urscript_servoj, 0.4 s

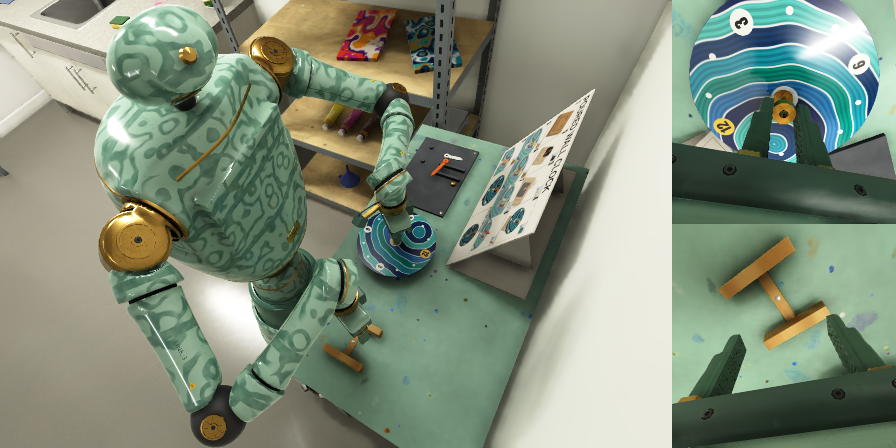R joints 50 38 -61 123 111 -135 62, 354 -156 99, -1 -1 -100, -87 50 1, 80. L joints 58 29 -72 114 104 -126 162, 372 96 83, 0 0 -100, -64 77 0, 21. Torso joints 396. Base. Camera 571 -381 903, -35 46 -82, 91 38 -18
servoj([0.8699, 0.6625, -1.0629, 2.1446, 1.9420, -2.3642, 1.0872]) # right
rq_move(69) # right
servoj([1.0071, 0.5035, -1.2563, 1.9922, 1.8226, -2.2005, 2.8225]) # left
rq_move(206) # left
set_torso([0.396])
set_base([0.000, 0.000, 0.0000])

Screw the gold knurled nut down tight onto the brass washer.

servoj([0.8730, 0.6632, -1.0638, 2.1461, 1.9453, -2.3649, 1.0897]) # right
servoj([0.9480, 0.4940, -1.2343, 1.9686, 1.7604, -2.1927, 2.7817]) # left
rq_move(254) # left
